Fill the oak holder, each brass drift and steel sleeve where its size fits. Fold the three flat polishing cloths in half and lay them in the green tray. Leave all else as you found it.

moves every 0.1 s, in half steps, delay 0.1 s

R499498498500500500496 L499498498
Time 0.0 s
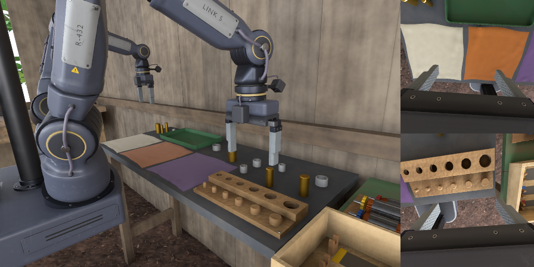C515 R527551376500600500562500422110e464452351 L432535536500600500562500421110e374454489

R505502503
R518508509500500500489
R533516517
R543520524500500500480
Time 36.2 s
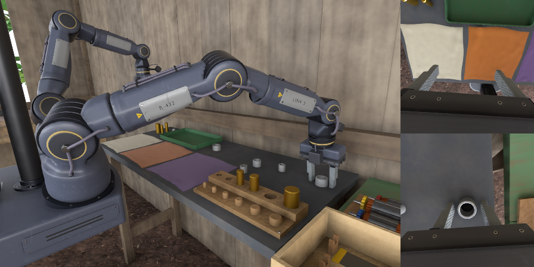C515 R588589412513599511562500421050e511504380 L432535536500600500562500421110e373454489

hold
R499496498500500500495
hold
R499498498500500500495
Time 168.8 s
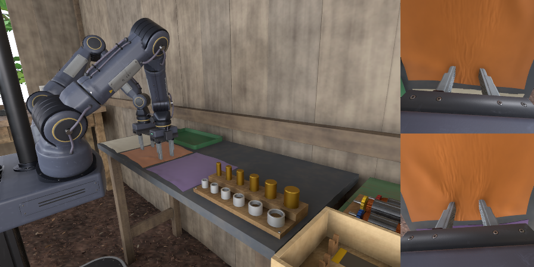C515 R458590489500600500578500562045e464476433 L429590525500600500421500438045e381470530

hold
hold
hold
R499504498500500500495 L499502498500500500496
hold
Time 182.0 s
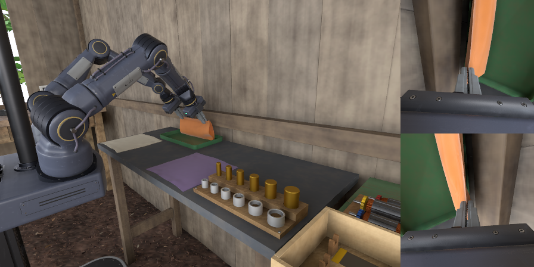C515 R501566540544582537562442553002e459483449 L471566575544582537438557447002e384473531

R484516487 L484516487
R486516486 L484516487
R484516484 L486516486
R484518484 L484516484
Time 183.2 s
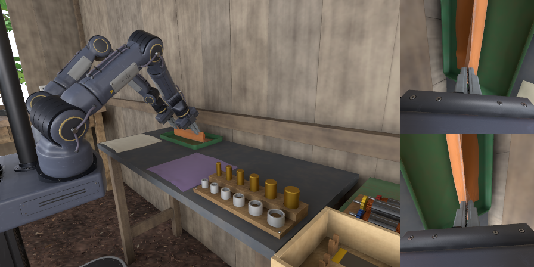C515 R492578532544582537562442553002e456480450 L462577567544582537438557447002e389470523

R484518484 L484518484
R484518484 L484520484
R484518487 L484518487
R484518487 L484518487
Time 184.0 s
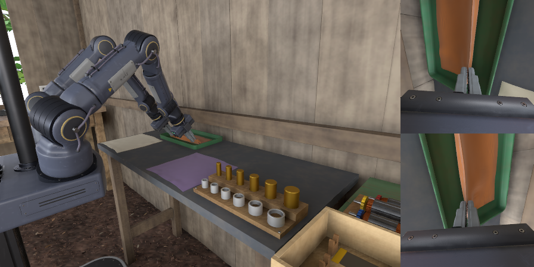C515 R486585527544582537562443553002e452479453 L456585562544582537438557447002e400472509

R492508494 L492506494
R493506495 L493504495
L496502498
R499498498
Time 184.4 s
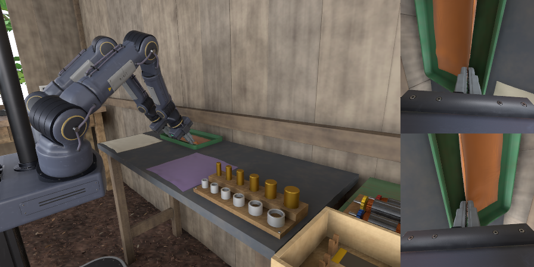C515 R485587526544582537562443553002e452479454 L455586562544582537438557447002e402473506

hold
hold
R497498497503500497500 L496500495503500497500
R495498497503500495500 L495500494505500496500
R495498494505500493500 L495498494506500495500
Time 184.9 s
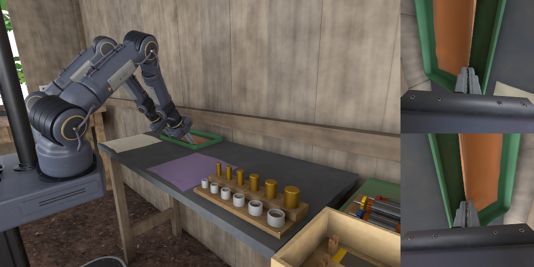C515 R485587526544581538562441553002e451479454 L455587561545581537438558447002e405474501

R495498494505500493500 L495496497506500492500
R493498495505500493500 L495496497506500492500
R496496495505500493500 L495496497505500493500
R496498495
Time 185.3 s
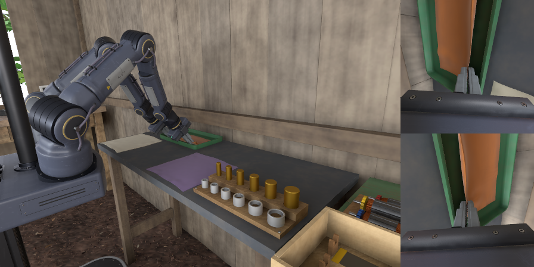C515 R484587526548578541559437551002e449478455 L454586561549577541441563450002e410478492

L499498498502500499500
R499498498502500499500
hold
hold
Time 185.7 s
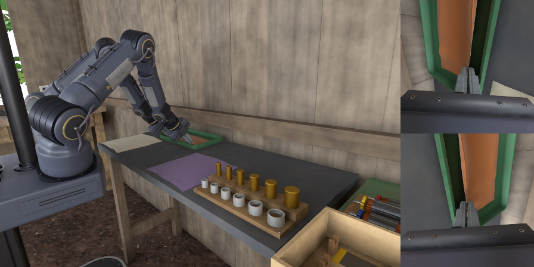C515 R484586525549576542558435550002e449478455 L454586560549577541442564450002e411478491

R499500498500500500516 L499500498500500500516
hold
L497498500
hold
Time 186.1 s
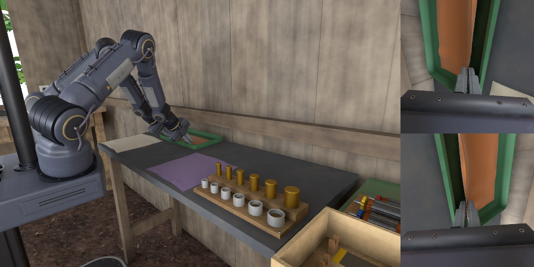C515 R484586526549576542558435549016e449478455 L454586560549577541442564450010e411478491

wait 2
R499500498
R500498500 L500498500
R501496502 L503496500
R503494503 L504494502
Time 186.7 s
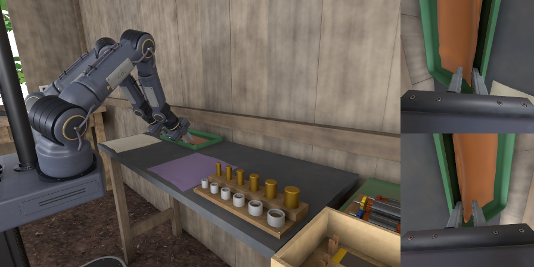C515 R484586525549576542558436550018e449478455 L454586561549577541442564450018e410478492

R504492505 L504492502
R504494502 L503492503
R500494500
R496492495 L497492497
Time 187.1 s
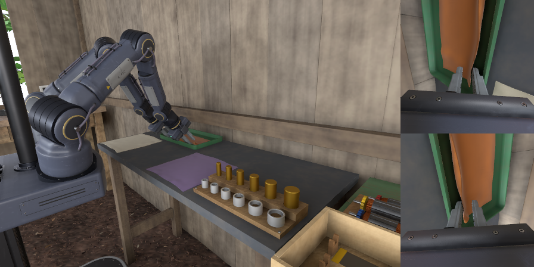C515 R485585526549576542558436550018e449478455 L455585561549577541442564450018e409477493

R492486494 L491486492
R487480490 L485480489
R484476487 L484476487
R481474487 L481474487
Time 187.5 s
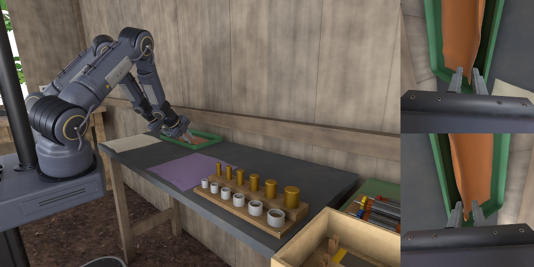C515 R483582525549576542558435550018e448475453 L453582560549577541442564450018e407474491

R480470485 L481470487
R479464484 L479466484
R479460481 L477460482
R477460482 L479458481
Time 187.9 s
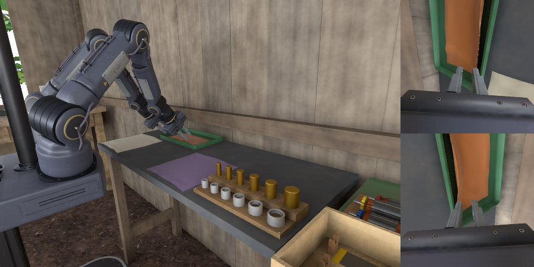C515 R480576522549576542558435550018e445469448 L449576557549577541442564450018e401467489

R479460484 L479458484
R483466488 L483466488
R488474492 L488474492
R492488494 L495488494
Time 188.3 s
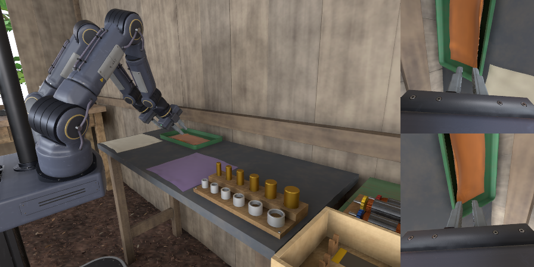C515 R476569519549576542558435550018e442464443 L446568554549577541442564450018e393460489

R497494497 L497494497
hold
hold
R501496489497500503504 L501496489498500501504
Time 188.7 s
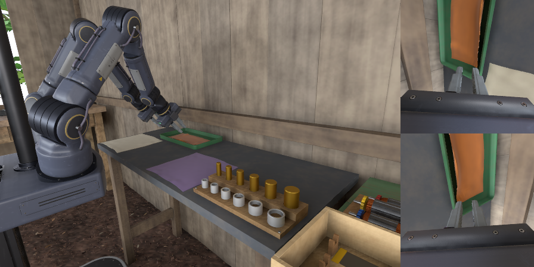C515 R475568519549576542558435550018e442463443 L445567554549577541442564450018e392459489

R505490478497500505507 L506492476497500505507
R510486463494502508500 L510488463494500508500
R513486453492502509509 L512486456492500509511
R513486447491500511500 L515486449491500511500e441482576
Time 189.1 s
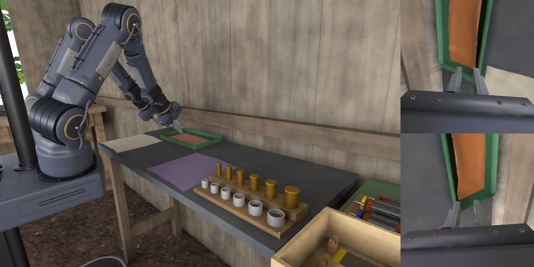C515 R477566514546580539561440552029e444461437 L447566549546580539439560448029e384455495

R516488445489500512503 L518484446489500512504e451492572
R518488443490500513500 L518484443489500512500e468500553
R517490442490500513504 L518488441490502513503
R515490440489500512500 L515492440490502513500
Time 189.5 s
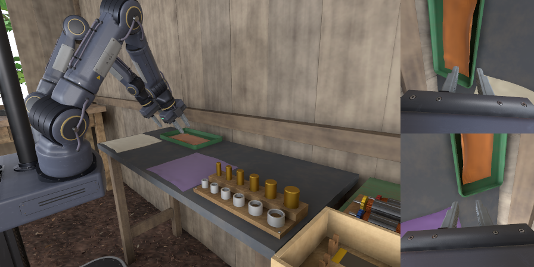C515 R481563502539586533566449555037e449459425 L451563538539586533435551444036e377454506

R517492442489500512504 L517492442489500512504
R517494442489502512500 L517494442491500511500
R517496442491502511504 L517496442491502511504
R517496442491500511500 L515498440491502511500
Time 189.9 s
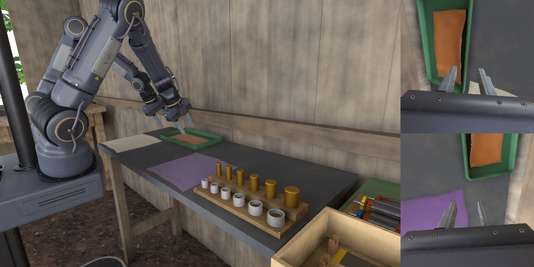C515 R484562491532591526570459559045e452458415 L455562526532591527430541441044e379455506

R517498442492500512503 L515498443491500511504
R518498443492500512500 L518498441491500511500
R517498442491500511504 L518498441491500511503
R517500439491500511500 L518500441491500511500
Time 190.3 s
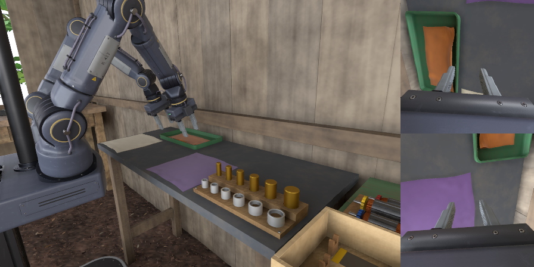C515 R488562479524595520573468561052e454459407 L459561514524595520427532439051e383457505

R517502436491500511504 L517504436491500511504
R519506435491500511500 L519506435491500511500
R519508432491500511500 L519508432491500511500
R518510431491500511500 L519510432491500511500
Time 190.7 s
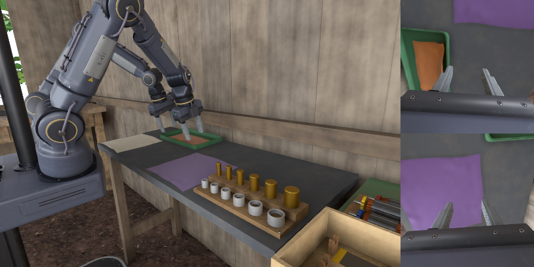C515 R493563465517598514575478563056e455459400 L463562501517598514425522437055e390461502

R519512432492500509500 L517514433492500509500
R517514436492500509500 L517516436492500509500
R517518439492500509500 L517518439492500509500
R515518446492500509500 L515518446492500509500
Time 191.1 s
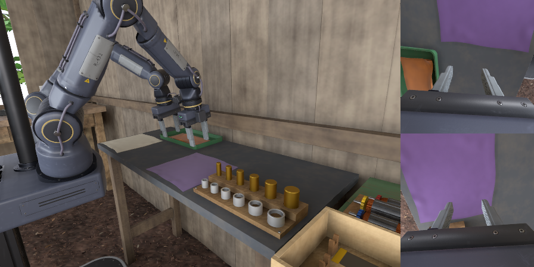C515 R497566450509599508576488564056e456461395 L468566485508599507424511436055e398466498

R513520450492500509500 L513520450494500508500
R511522460492500506500 L512522459494500505500
R510526468494500505500 L510526468494500505500
R508536475495500504500 L506536476494500505500
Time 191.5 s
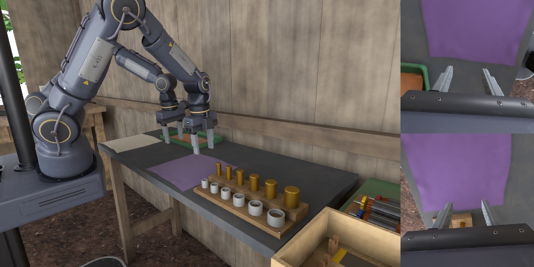C515 R500571442504600503576495564056e459463394 L470570477504600503423505436055e404472495

R506546479495502504500 L505546481495500504500
R503548487 L503548487497500503500
R501542492498500501500 L502544493
R499532496 L500532497498500501500
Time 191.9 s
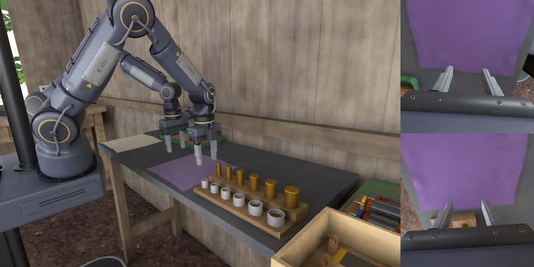C515 R502580438501600500577499564056e464468395 L472580474501600500423501436055e410478494

R500520497498500501500 L499520498
R499510498 L499510498
R497502500500500500500
hold
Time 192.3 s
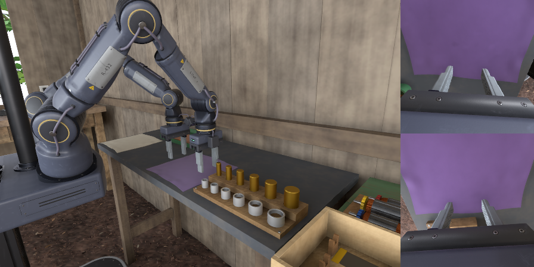C515 R502584438500600500577500564056e466470396 L472584473500600500423500436055e411480494

hold
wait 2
R497498503 L496498501
hold
hold
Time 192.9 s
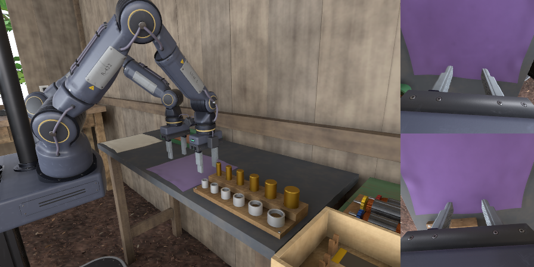C515 R502584438500600500577500564056e466470396 L472584473500600500423500436055e411480494

hold
R497504500 L498504501
R497510500 L498512501
R497514500 L498518501
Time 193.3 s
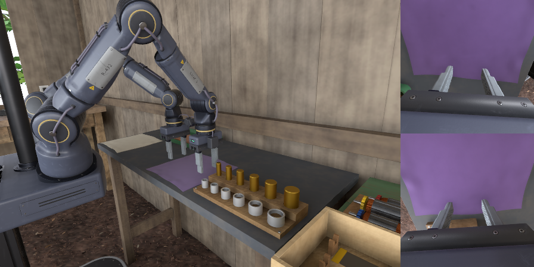C515 R502585438500600500577500564056e467470396 L472585473500600500423500436055e411480494

R497516500 L498518501
R497516500 L498516501
R497514500 L497514500
R498510501 L497510500
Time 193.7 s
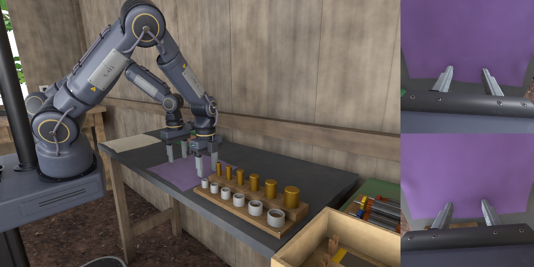C515 R502589438500600500577500564056e468472397 L472589473500600500423500436055e413482494

R498506501 L497508500
R497504500
R497502500 L498502501
R497502500 L497502500
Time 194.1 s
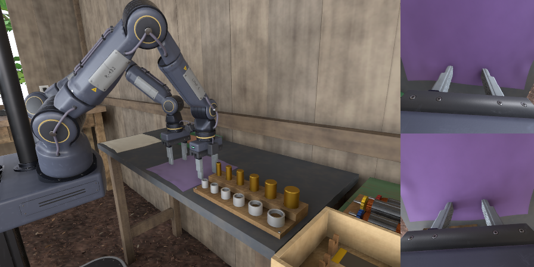C515 R502590438500600500577500564056e469473398 L472590473500600500423500436055e413483494

L497502500
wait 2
R497502500500500500493 L497502500500502500494
hold
L496502501500500500500
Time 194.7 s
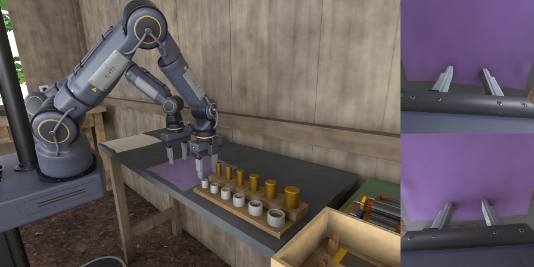C515 R502590438500600500577500564056e469473398 L472590473500600500423500436055e413483494

R497502500500500500504
hold
hold
R497502500500500500495 L498502501500500500494
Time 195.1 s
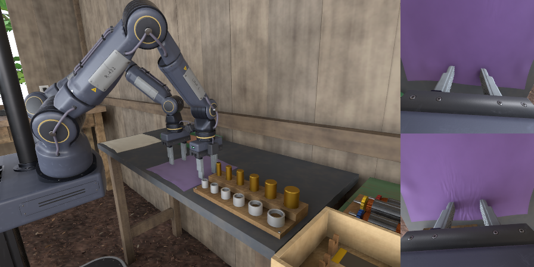C515 R502590438500600500577500564050e469473398 L472590473500600500423500436049e413483494

hold
hold
hold
hold
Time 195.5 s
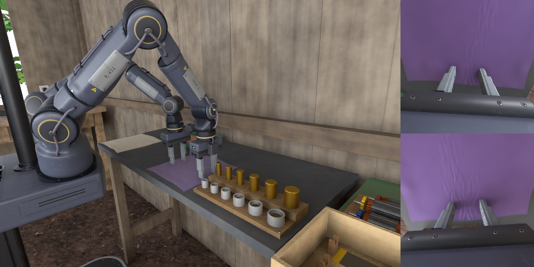C515 R502590438500600500577500564045e469473398 L472590473500600500423500436044e413483494

hold
R497502500500500500494 L497502500500500500495
hold
hold
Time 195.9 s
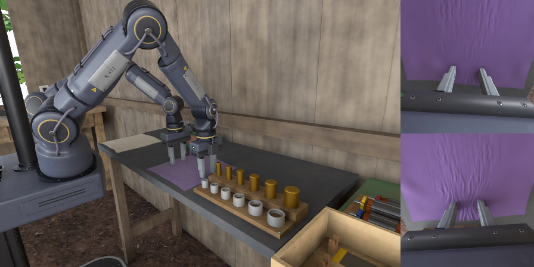C515 R502590438500600500577500564040e469473398 L472590473500600500423500436044e413483494

hold
hold
hold
R497502500500500500494 L497502500500500500494
hold
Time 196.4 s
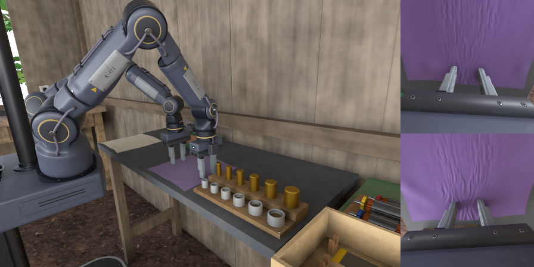C515 R502590438500600500577500564040e469473398 L472590473500600500423500436034e413483494

hold
hold
hold
hold
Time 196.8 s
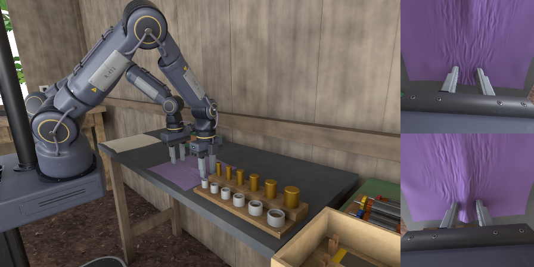C515 R502590438500600500577500564034e469473398 L472590473500600500423500436034e413483493

R497502500500500500495 L496502501499500498495
hold
L497502500500500500500
hold
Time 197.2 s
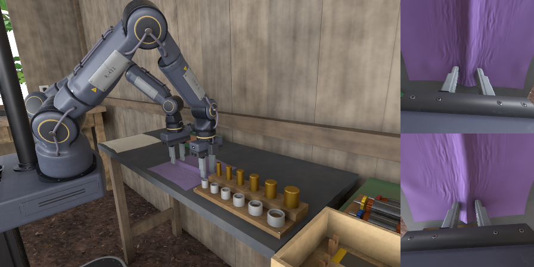C515 R502590438500600500577500564030e469473398 L472590473500600500423500436030e413483494

hold
hold
R497502500500500500493 L496502501500500500494
hold
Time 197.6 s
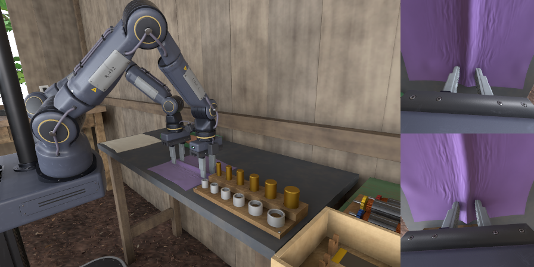C515 R502590438500600500577500564030e469473398 L472590473500600500423500436024e413483494

hold
hold
R497502500500500500495 L498502501500500500494
hold
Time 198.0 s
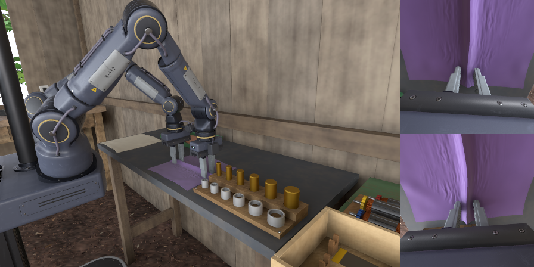C515 R502590438500600500577500564020e469473398 L472590473500600500423500436018e413483494

hold
hold
R497502500500500500494 L497502500500500500495
hold
hold
